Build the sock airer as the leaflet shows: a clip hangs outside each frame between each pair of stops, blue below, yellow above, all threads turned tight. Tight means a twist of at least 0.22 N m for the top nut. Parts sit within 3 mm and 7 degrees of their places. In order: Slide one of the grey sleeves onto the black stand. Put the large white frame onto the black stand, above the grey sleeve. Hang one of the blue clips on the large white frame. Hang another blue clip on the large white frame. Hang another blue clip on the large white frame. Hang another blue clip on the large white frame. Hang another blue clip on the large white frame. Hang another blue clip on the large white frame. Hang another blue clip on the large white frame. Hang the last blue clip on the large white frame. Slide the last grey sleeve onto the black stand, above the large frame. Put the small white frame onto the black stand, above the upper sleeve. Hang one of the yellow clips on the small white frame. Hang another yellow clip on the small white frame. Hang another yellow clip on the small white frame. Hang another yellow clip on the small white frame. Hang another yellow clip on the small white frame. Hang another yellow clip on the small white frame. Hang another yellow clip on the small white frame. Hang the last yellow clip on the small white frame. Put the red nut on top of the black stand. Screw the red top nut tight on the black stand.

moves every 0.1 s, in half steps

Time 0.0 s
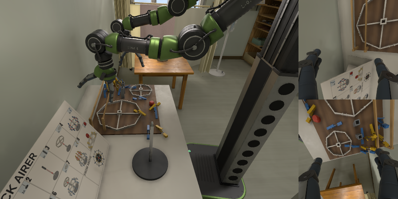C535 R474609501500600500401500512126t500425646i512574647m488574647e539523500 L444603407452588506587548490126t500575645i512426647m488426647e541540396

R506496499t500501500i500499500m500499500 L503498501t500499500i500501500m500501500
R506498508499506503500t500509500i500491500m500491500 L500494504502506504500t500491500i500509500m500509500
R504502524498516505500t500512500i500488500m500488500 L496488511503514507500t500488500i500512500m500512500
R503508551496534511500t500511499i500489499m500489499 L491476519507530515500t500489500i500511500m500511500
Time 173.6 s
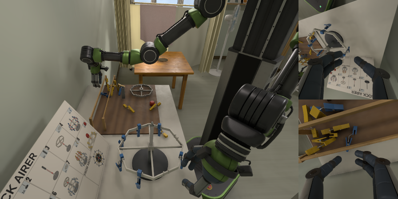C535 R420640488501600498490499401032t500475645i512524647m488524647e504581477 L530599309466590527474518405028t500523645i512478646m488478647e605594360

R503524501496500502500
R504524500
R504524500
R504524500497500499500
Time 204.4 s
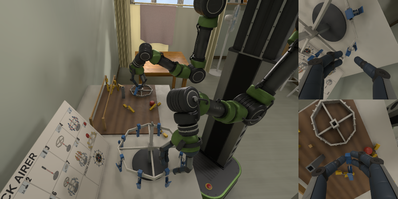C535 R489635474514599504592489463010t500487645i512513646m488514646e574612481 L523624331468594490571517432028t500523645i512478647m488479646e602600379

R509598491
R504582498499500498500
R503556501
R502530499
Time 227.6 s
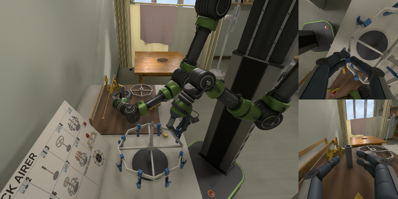C535 R461644466494509599600500506040t500471645i512528647m488528647e551608454 L534624372500600500411500454005t500513645i512492646m488489646e626610384

hold
R501498508 L502500499499508498500
R502500519500502500500 L502500499498514496500
R502500534 L501504497500522496500
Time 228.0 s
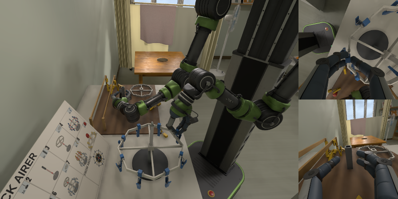C535 R461644468495509599600500505040t500471645i512528647m488528647e551608455 L534624372501600500409501459005t500513645i512492646m488489646e626610384

R503502545 L502508499500522496500
R502502548 L502512499500518496500
R500502544 L502516499
R501500532 L501516497
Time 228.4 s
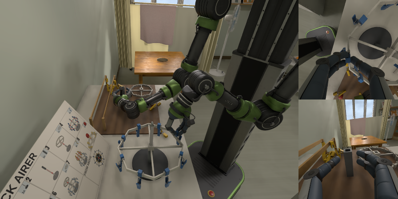C535 R461644476495509599600500505040t500471645i512528647m488528647e553609458 L534627372504600499405503468005t500513645i512492646m488489646e625610383

R501500522 L501516497
L501514497
L502514499498502501500
L504512498
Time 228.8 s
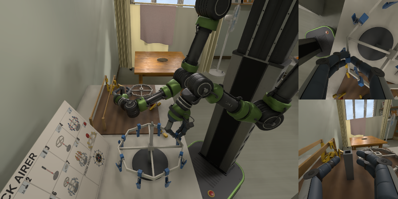C535 R461645478495509599600500505040t500471645i512528647m488528647e554609459 L534629371504600499405503468005t500513645i512492646m488489646e626610383

hold
hold
L502500499
hold
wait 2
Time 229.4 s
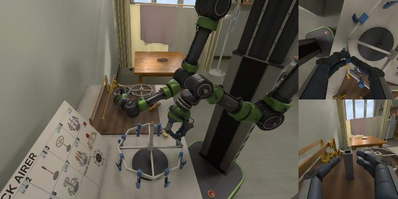C535 R461645478495509599600500505040t500471645i512528647m488528647e554609459 L534630371503600499405503469005t500513645i512492646m488489646e627610383

hold
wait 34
Li500501500
hold
hold
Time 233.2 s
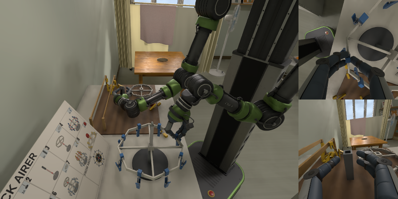C535 R461645478495509599600500505040t500471645i512528647m488528647e554609459 L534630371503600499405503469005t500513645i512492647m488489646e627610383

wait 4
Rt500504501i500494500m500495500 Lt500497499m500504498
Lt500499500i500501500m500501500
Rt500505500i500494500m500495500 Lt500501500i500499500m500499500
Rt500506500i500494500m500495500 Lt500503500i500497500m500498500
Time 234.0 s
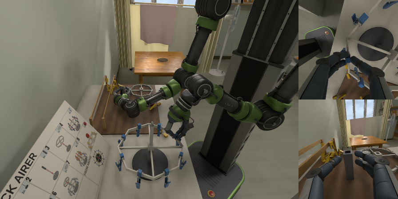C535 R461645478495509599600500505031t500475646i512523647m488523647e554609459 L534630371503600499405503469006t500513645i512491647m488488646e627610383

Rt500506500i500494500m500495500 Lt500504500i500496500m500497500
Rt500506500i500494500m500495500 Lt500505500i500492500m500495500
Rt500506500i500494500m500495500 Lt500507500i500488500m500492500
Rt500506500i500494500m500495500 Lm500493500
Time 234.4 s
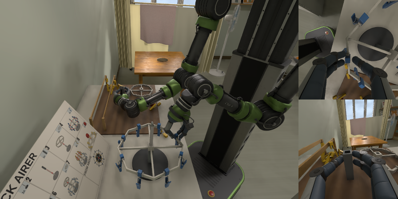C535 R461645478495509599600500505018t500482646i512517647m488518647e554609459 L534630371503600499405503469018t500519645i512484647m488483646e627610383

Rt500501500i500499500m500494500 Lt500504500i500494500
Rt500504498i500496498m500497499
Rt500509496i500492497m500494497
Rt500515494i500489496m500491496 Lm500499500
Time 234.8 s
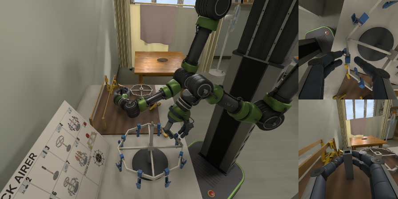C535 R461645478495509599600500505016t500483646i512516647m488516647e554609459 L534630371503600499405503469027t500523645i512478647m488479646e627610383

R503496501i500489496m500490496 L503496501
R503490501 L503488501
R503482501i500488496 L503474497501498502500
R503468501 L502456484504494505500
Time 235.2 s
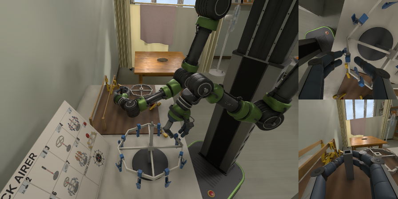C535 R461644478495509599600500505015t500484645i512516647m488516647e555609459 L534629371503600499405503469028t500523645i512478647m488478646e626610383

R502456499499502503500 L499444463507486510500
R501446493496502502500 L497442431512476517500
R496440482489504505500 L497444401515466524500
R491444460472506510500 L499448380518458529500
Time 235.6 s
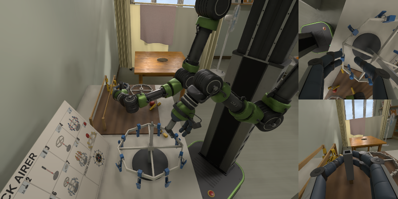C535 R461636477496512599600501504015t500484645i512516647m488516647e556610460 L533619361494600505410497457028t500523645i512478647m488478646e624609380

R484448439456510515500 L500448373517456534500
R480458421443514519500 L499448371516454535500
R479462415435518521500 L498450369516454535500
R482466416429520523500 L497450372515456537500
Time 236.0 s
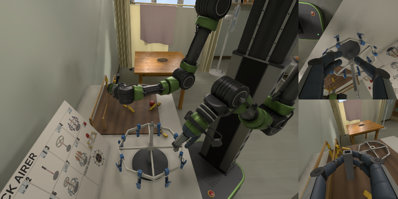C535 R457629465501541591599511494015t500484645i512516647m488516647e550608455 L532610339472595511427486434028t500523645i512478647m488478646e624609375

R485466417428522521500 L498450374513456538500
R488466420428524521500 L499452376512458536500
R491464421429528519500 L499454386509460535500
R492466424430530516500 L500464408508468527500
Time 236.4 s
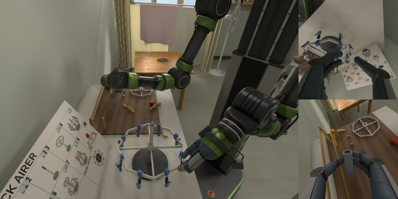C535 R455624450504576565595517474015t500484645i512515647m488516647e543605451 L530602317450586509450479416028t500523645i512478647m488478646e624608369

R492466424431532513500 L500474436505478520500
R496468427431534513500 L500486467
R498468426432536511500
R501470429432538509500 L502498499499498503500
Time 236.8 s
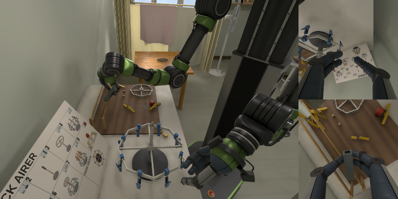C535 R454619435506596528586509450015t500484645i512515647m488516647e536601448 L530599309442581505460477411028t500523645i512478647m488478646e624607366

R502470431433538506500 L503498501
R504470430434540504500
R505470432436540500500
R509470432437542496500
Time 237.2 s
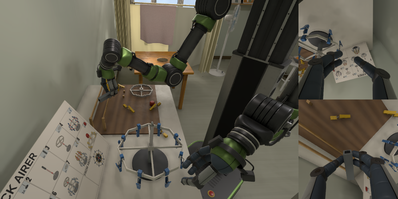C535 R454614422505599487572487432015t500484645i512515647m488516647e532600449 L530598309441581505461477411028t500523645i512478647m488478646e624608367

R512470433436544494500
R514470434436544489500
R517472435439544486500
R518472437439544481500
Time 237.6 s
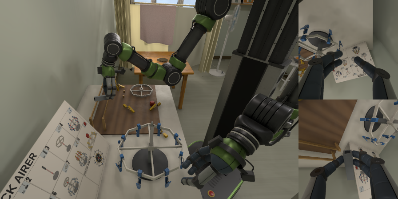C535 R456610411502589454554461426015t500484645i512515647m488516647e532600451 L530598309441581505460477411028t500523645i512478647m488478646e624608367

R521474436440544479500
R524474437442544473500
R528472439444544468500
R530470440445542465500
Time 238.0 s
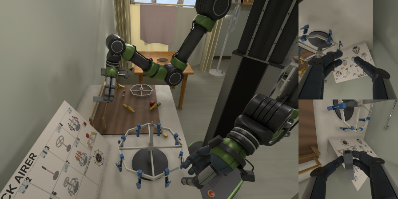C535 R459604397496565424524427436015t500484645i512515647m488516647e534602454 L530598309441581505460477411028t500523645i512478647m488478646e624608367

R535470441447540460500
R537470440450538457500
R541472440452536451500
R544470441453534449500
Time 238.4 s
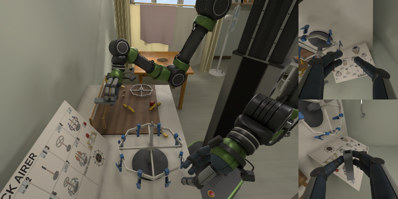C535 R465599386489541410490409460015t500484645i512515647m488516647e539604456 L530598309441581505460477411028t500523645i512478647m488478646e624608367

R547470444456532445500
R551468447459528442500
R556468449462522436500
R558466450465518432500
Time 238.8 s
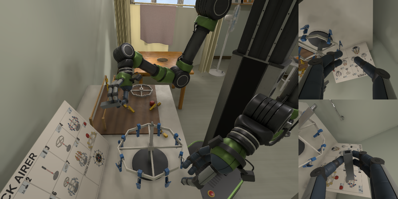C535 R473593376483522404454412488015t500484645i512515647m488516647e545606457 L530598309441581505460477411028t500523645i512478647m488478646e624608367

R561466451469512431500
R565464453473508429500
R570464455476502427500
R573464458480496426500
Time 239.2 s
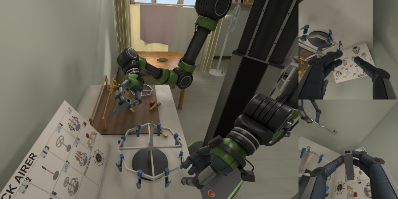C535 R484587368484513402421439505015t500484645i512515647m488516647e549608457 L530598309441581505460477411028t500523645i512478647m488478646e624608367

R577462461484490426500
R581462466489484426500
R583466469491480432500
R576480479493478442500
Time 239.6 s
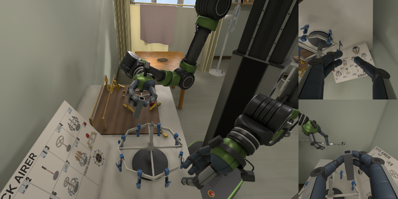C535 R498580361496510401402480502015t500484645i512515647m488516647e551608455 L530598309441581505460477411028t500523645i512478647m488478646e624608367

R564496487496480456500
R540510495497488475500
R522514499500494489500
R507512501
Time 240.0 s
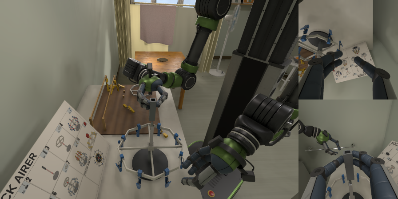C535 R506581359506509401400499494015t500484645i512515647m488516647e553609456 L530598309441581505460477411028t500523645i512478647m488478646e624608367

hold
hold
hold
hold
R503500501499502498500
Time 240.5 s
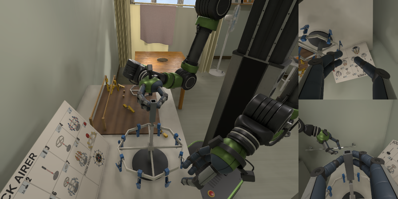C535 R507582359507509401400500493015t500484645i512515647m488516647e554609456 L530598309441581505460477411028t500523645i512478647m488478646e624608367

R503504501499504498500
R503512501499506498500
R503518501499508498500
R503524501
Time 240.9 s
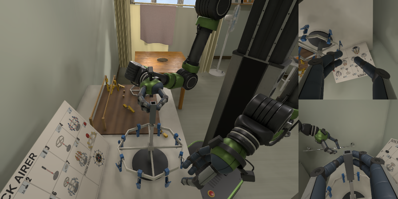C535 R507584359503508400400501497015t500484645i512515647m488516647e556609457 L530598309441581505460477411028t500523645i512478647m488478646e624608367

R503526501
R501526502
R501524502
R501528502
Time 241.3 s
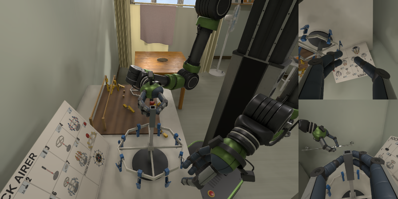C535 R506589359503508400400501497015t500484645i512516647m488516647e557610458 L530599309441581505460477411028t500523645i512478647m488478646e624608367

R503538501
R503554501
R503568501
R501578502t500512496i500488495
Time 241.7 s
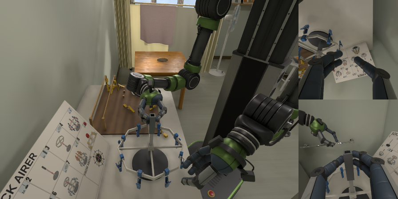C535 R507597359503508400400501497015t500484645i512516647m488516647e559610459 L530598309441581505460477411028t500523645i512478647m488478646e624608367

R501580502
R501572502
R503562501
R503544501
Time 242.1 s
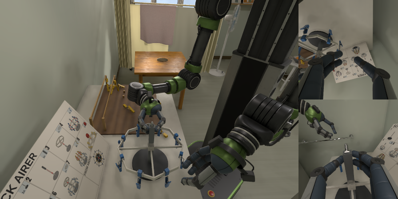C535 R506611359503508400400501497015t500483646i512515647m488516646e561610460 L530598309441581505460477411028t500523645i512478647m488478646e624608367

R503530501
R503518501
R501510502
hold
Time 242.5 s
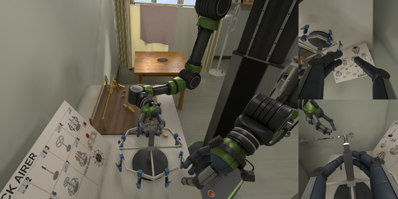C535 R507615359503508400400501497015t500483646i512515647m488516646e561611460 L530598309441581505460477411028t500523645i512478647m488478646e624608367

R501500502
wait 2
Rt500506498i500494498m500495498
Rt500501500i500499500m500499500
Rt500499500i500501500m500502500
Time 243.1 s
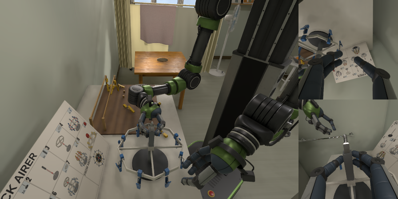C535 R506615359503508400400501497016t500483646i512516647m488516647e561611460 L530598309441581505460477411028t500523645i512478647m488478646e624608367

Rt500497500i500503500m500503500
Rt500496500i500504500m500504500
Rt500492500i500508500m500507500
Rt500489500i500512500m500511500
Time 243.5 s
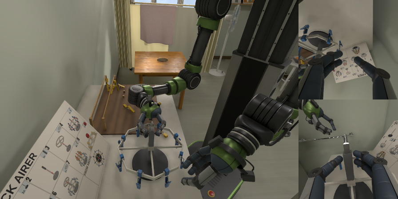C535 R506615359503508400400501497025t500478646i512520647m488521647e561611460 L530598309441581505460477411028t500523645i512478647m488478646e624608367

hold
hold
hold
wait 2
R503498507
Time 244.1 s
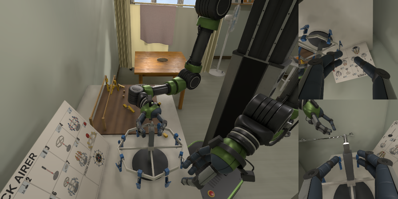C535 R506615359503508400400501497043t500469646i512530647m488530647e561611460 L530598309441581505460477411028t500523645i512478647m488478646e624608367

R501498517
R500498535
R500496555502502499500
R500496572509506496500
